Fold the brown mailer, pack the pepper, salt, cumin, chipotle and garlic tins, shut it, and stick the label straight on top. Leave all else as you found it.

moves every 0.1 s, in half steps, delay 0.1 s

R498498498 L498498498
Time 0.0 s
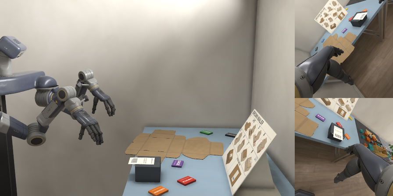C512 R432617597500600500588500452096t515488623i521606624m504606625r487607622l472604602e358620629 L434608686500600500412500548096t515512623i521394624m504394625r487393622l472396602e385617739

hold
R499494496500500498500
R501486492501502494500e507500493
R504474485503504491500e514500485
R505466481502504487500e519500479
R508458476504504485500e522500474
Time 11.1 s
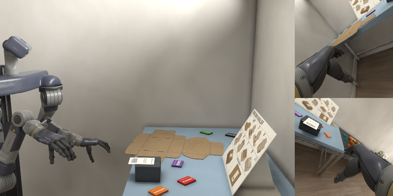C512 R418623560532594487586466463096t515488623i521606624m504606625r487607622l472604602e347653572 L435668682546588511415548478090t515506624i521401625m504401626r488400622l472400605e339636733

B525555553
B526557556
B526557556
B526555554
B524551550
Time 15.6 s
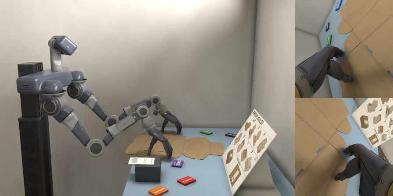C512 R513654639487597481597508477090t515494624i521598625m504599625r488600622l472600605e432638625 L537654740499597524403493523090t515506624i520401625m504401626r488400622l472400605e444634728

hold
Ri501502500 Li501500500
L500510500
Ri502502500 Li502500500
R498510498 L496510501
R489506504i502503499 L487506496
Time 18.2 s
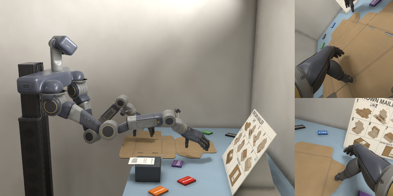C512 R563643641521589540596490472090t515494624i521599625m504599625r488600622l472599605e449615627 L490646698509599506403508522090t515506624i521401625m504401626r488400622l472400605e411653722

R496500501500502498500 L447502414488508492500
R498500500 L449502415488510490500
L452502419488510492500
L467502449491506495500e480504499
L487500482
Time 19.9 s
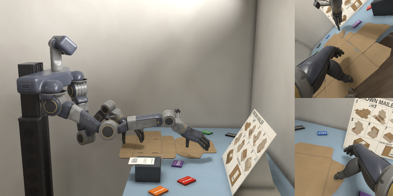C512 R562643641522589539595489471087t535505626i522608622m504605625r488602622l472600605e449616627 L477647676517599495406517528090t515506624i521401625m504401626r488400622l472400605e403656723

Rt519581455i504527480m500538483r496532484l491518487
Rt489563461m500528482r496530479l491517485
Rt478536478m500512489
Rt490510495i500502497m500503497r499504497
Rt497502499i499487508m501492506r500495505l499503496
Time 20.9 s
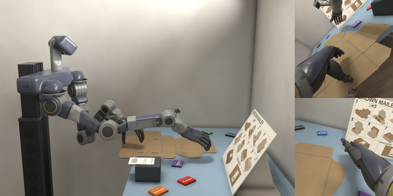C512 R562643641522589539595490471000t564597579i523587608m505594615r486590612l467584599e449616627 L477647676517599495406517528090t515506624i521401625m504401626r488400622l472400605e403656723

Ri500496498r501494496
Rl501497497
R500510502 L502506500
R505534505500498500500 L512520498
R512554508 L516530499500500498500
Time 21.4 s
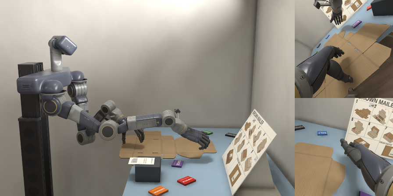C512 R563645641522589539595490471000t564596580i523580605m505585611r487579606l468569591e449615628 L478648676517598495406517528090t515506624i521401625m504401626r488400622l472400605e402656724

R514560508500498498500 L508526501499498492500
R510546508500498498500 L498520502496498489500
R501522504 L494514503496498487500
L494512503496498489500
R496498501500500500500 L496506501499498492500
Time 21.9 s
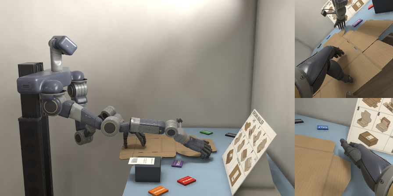C512 R566656643521589540596489473000t564596580i523580605m505585611r487579606l468569591e451611629 L480654676524597493407525526090t515506624i521401625m504401626r488400622l472400605e396658731

L498502500
hold
hold
L498506500t501500500
L498508500
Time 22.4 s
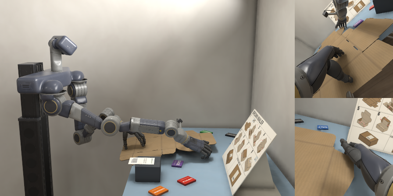C512 R566656643521589540596489473000t564596580i523580605m505585611r487579606l468569591e451611630 L480655676527596493407527526090t515506624i521401625m504401626r488400622l472400605e396658731

L498506500
hold
hold
R478498500
R460498501
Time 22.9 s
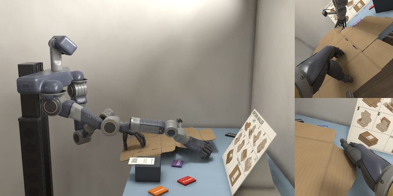C512 R565656643521589540596489473000t564596580i523580605m505585611r487579606l468569591e450614629 L480656676526596493407527526090t515505624i521401625m504401626r488400622l472400605e395658732

R456498502
R462492505
R472484505
R482480501 L500500502500500502500
R492484499 L509494503502500514500t502501500
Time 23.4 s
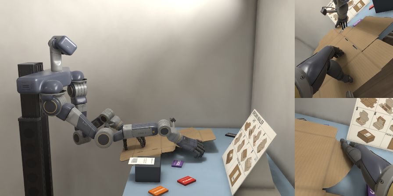C512 R556654644522589540596489473000t564596580i523580605m505585611r487579606l468569591e443626628 L480656676526596493407527526090t515505624i521401625m504401626r488400622l472400605e396658731

L515488504506500525500
L519486505509500531500
L519486503510500533500t499500500
L517486505508500533500
L515490504507500529500
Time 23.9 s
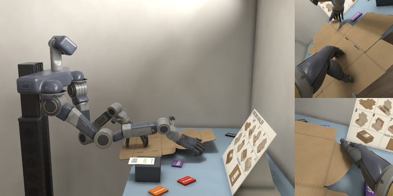C512 R556653643521589540596490473000t564596580i523580605m505585611r487579606l468569591e443626627 L483653677501600500404501527090t516506624i521401625m504402625r488400622l472400605e411652717

L509502505506500521500t499499500
L505512503504500511500m499498500
L501520504501498508500m499497500
R494490503e501498492 L498524502501498508500
R480460503 L496526503m499495501
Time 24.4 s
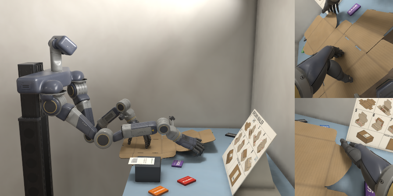C512 R556653643521589540596490473000t564596580i523581605m505585611r487579606l468569591e443626627 L485653677488599503404487527088t515505624i521401625m505403624r488400622l472400605e416649713

R464430504i500499499 L497526505m499495501
R454418504 Lm499494501
R450418503 Lm499493501
R442422504i500497499
R434426505 Li500499500m498492502
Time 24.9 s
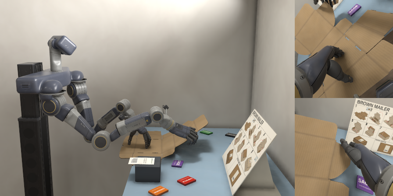C512 R545634644521589540596489473000t564596580i523582605m505585611r487579606l468569591e440630625 L485653677489599503404489527088t515505624i521401625m504404624r488400622l472400605e416649714

R428436504 Lm498491502
R422444505i500498500 Lm498490502
R416454506
R424466505 Lm498489502
R486494502 Lm498488501
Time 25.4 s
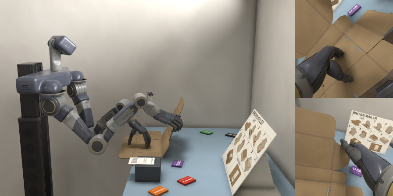C512 R523618645522589540596489473000t564596580i523580605m505585611r487579606l468569591e435635624 L485653677489599503404489527088t515505624i521401626m504404625r488400622l472400605e416649714

R555520499 Lm498487501
R587540497
R587550497 Lm499487501
R579560499 Lm499486501
R573566498 L502522510t500498500i500503500m499493501r500502500l500502501
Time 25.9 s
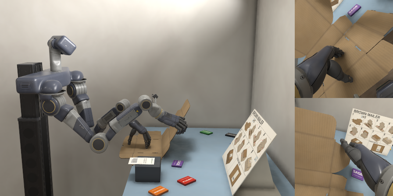C512 R538626644520589540596490473000t564596580i523580605m505585611r487579606l468569591e440630625 L485653677489599503404489527088t515505624i521400626m504404625r488400622l472400605e416649714

R564574497 L527510528501498504500t500495501i500502500m500499500
R555576499 L554494552499496496500t500490501i500504501m499501500r500502500
R531548501i501500500 L564478564499494492500t500500499i500501500m499498500
R507514503i500501500 L560466565496494489500t500503499
L539474574496496490500i500499499m500499500
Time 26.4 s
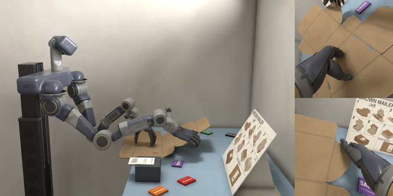C512 R551643644520589540596490473000t564596580i523579605m505585611r487579606l468569591e442628626 L497650687494600502403493524081t515500625i521404626m504403625r488402622l472402606e421647715

L521486586497498496500
L512498595498498498500
L511502598498498500500
L509502598496498501500e509500519
L507502596496498501500
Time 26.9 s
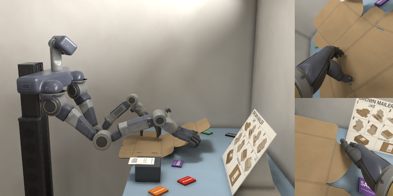C512 R551642644521589540596489473000t564596580i523580605m505585611r487579606l468569591e441628626 L503648711496600499403496522085t515503624i521403625m504403625r488402622l472402606e424648722

L505502597498498500500
L507502596498496500500
L508504592
L506508584498498500500
L502520560
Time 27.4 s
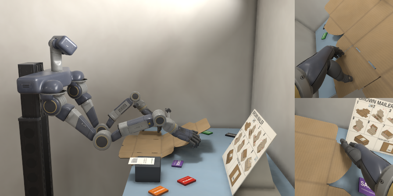C512 R551642644521589540596489473000t564596580i523580605m505585611r487579606l468569591e441628626 L506649737496600496402497520085t515503624i521403625m504403625r488402622l472402606e429647729

L500534535
L498536514
L498530502
L496536501
L496544501
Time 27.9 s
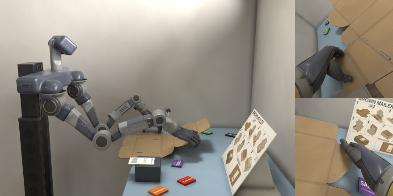C512 R550642644521589540596489473000t564596580i523580605m505585611r487579606l468569591e441628626 L506654744499600495402500520084t515503624i521403625m505404623r488402622l472402606e425649731

L496544501
L494544503m499497503
L492544503
Lt501498501m499496504
Lm499495504
R503500504 Lt501497501m499494504
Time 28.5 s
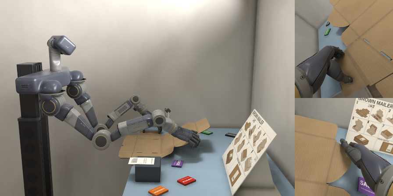C512 R550642643521589540596489473000t564596580i523580605m505585611r487579606l468569591e442628626 L507655744500600496402501520085t515505624i521403625m504406624r488402622l472402606e425649731

R489484504 Lm499493504
R465454506 Lt501497501
R444432506500502500500 Lm499492503
R436428507e488514488 Lt501496501m499491503
R434436507498502502500 Lm499490503
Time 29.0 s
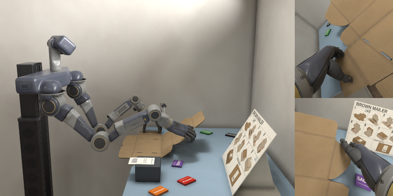C512 R541631644522589540595489472000t564596580i523581605m505585611r487579606l468569591e439631625 L507654744501600496402502520085t515504625i521403625m504406625r488402622l472402606e425649731

R428442508
R422452509 Lm499490502
R419462510i500499500 Lm498489502
R416474508500498502500
R414488507500494502500 Lm498488502
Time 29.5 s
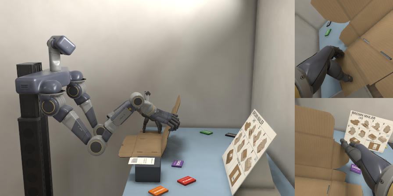C512 R519618646522589539595489471000t564596580i523581605m505585611r487579606l468569591e434636624 L507654744501600496402502520084t515503625i521403625m504405625r488402622l472402606e425649731

R419504504498486502500 Lt502497500
R431522500497478505500
R451528498495472505500 Lm498488501
R477524498493468505500i500498500 Lm498488501
R494518499492464503500 Lm498487501
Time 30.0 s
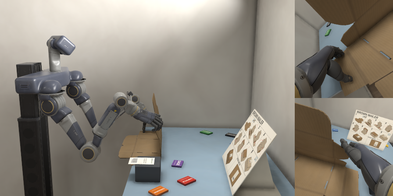C512 R500621645514591540599490489000t564596580i523581605m505585611r487579606l468569591e426642622 L506654744502600496402502520084t515502624i521403625m504404626r488402622l472402606e425649731

R500518500492464503500
R500518500490466502500 Lt502499500
R502520502490466502500
R503522504490466500500i500501500
R505524503489466498500
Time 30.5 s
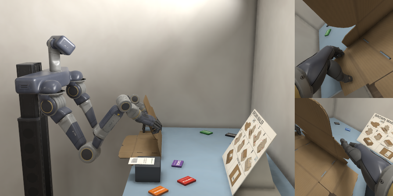C512 R498625644500594535597492523000t564596579i523579605m505585611r487579606l468569591e427641618 L506654744502600496402502520084t515502624i521403625m504404626r488402622l472402606e425649731

R505524503487466496500 Lm498487500
R505524505487468494500 Lt503499501m498486500
R507528507487468494500
R509530507486468492500 Lt503500501
R510530508484470491500
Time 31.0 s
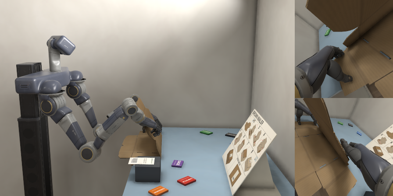C512 R498632644495597523585492553000t564596580i523580605m505585611r487579606l468569591e428640616 L506654744501600496402502520084t515502624i521403625m504404625r488402622l472402606e425649731

R510532508484470489500t500500501
R510534510485470486500
R512536510485472486500t500499501 Lt503501500m498485500
R514536510483474485500
R516536509482478479500
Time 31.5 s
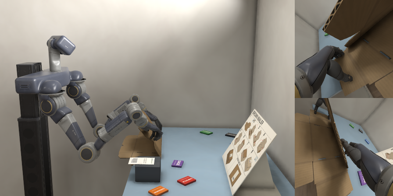C512 R500640645503600508566492575000t563596580i523580605m505585611r487579606l468569591e426641616 L506654744501600496402502520084t515502625i521403625m504404625r488402622l472402606e425649731

R516536509481482475500
R518536509481484475500 Lt503501500m498484501
R520534511481486473500t502499500 Lt503502500
R522536510481488473500t503498501
R520534509484490478500t505496502
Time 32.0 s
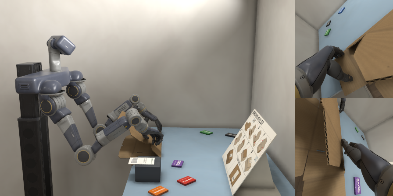C512 R504648646526596494551491586000t560599578i523580605m505585611r487579606l468569591e420646617 L506654744501600496402502520084t515502625i521403625m504404625r488402622l472402606e425649731

Rt507494504 Lm498484500
Rt508493505 Lt504503499
Lt504504499
Rt510492506
Rt511491506
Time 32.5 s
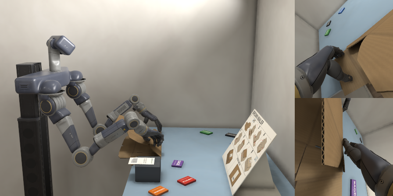C512 R506649646533594492548490587000t558601576i523580605m505585611r487579606l468569591e419647618 L506654744501600496402502520084t515502624i521403625m504403625r488402622l472402606e425649731

Rt511490507 Lt504504499m498484500
Rt512489507
Rt512488508 Lt504505499
Rt513487508 Lt503504500
Rt514486508
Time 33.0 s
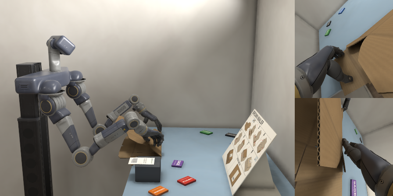C512 R506649646533594492548490587000t560599577i523580605m505585611r487579606l468569591e419647618 L506654744502600496402502520086t516504624i521403625m504403625r488402622l472402606e424649731

Rt514485508
Rt514485508 Lt501501500
R504518501492498499500t513486508
Rt512488508
R502518500t511488508 Lt500499500
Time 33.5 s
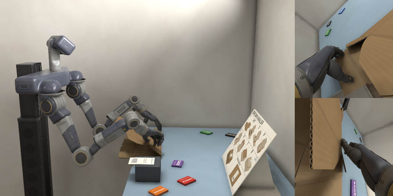C512 R507649647534594492548490587000t563596579i523580605m505585611r487579606l468569591e419647618 L506654744502600496402502520088t517506624i521403625m504403625r488402622l472402606e424650731

Rt512487508 Lt499499500m497484499
Rt514485507
Rt514484508 Lt499498501
Rt514484508 Lt499498501m498485500
Rt514486507
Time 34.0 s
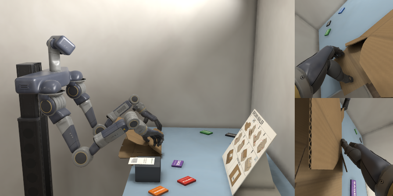C512 R506649647534594492548490587000t563596580i523580605m505585611r487579606l468569591e419647618 L506654744501600496402502520087t516505624i521403625m504402624r488402622l472402606e425649731

Lt499497500
Lt498497500
Lm498485501
Lt498496501
Lm498486501
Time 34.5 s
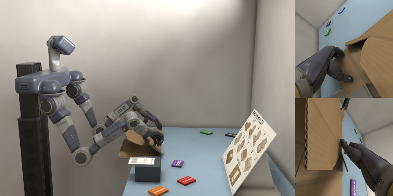C512 R507649647534594492549490587000t564595580i523580605m505585611r487579606l468569591e419647618 L506654744501600496402502520087t516505624i521403625m504402625r488402622l472402606e424649731

Lt498495501
Lm499486501
Rt513487506 Lt497495500
Lt497494500m499487501
hold
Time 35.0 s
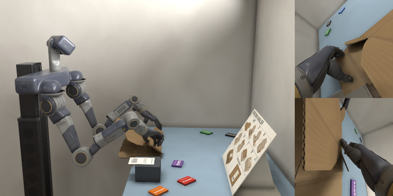C512 R507649647534594491549490587000t565595580i523580605m505585611r487579606l468569591e418647618 L506654744501600496402502520087t516505624i521403625m504402625r488402622l472402606e424650731

hold
Lt497493501
Rt512487506
Lt496492501m499488501
Lt496492502m499488502
